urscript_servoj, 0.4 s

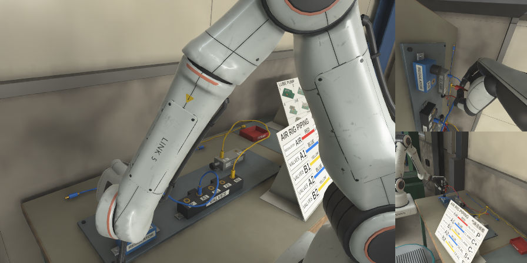R joints -43 22 131 104 -71 -79, 542 116 153, 30 -80 -51, 94 35 0, 0, tips 26 52 153, 26 80 155, 8 57 91, -15 61 80, -31 59 73. Torso joints 578. Base. Camera 3 441 627, 66 -63 -42, -67 -74 5
servoj([-0.7507, 0.3914, 2.2921, 1.8190, -1.2359, -1.3848])
rq_move(255)
set_thumb([0.026, 0.052, 0.153])
set_index([0.026, 0.080, 0.155])
set_middle([0.008, 0.057, 0.091])
set_ring([-0.015, 0.061, 0.080])
set_little([-0.031, 0.059, 0.073])
set_torso([0.578])
set_base([0.000, 0.000, 0.0000])

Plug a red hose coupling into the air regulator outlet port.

servoj([-0.7509, 0.4277, 2.2807, 1.8184, -1.2387, -1.3692])
set_thumb([0.027, 0.071, 0.143])
set_index([0.030, 0.062, 0.145])
set_ring([-0.014, 0.061, 0.080])
set_little([-0.030, 0.058, 0.074])
set_base([0.000, 0.000, 0.0001])
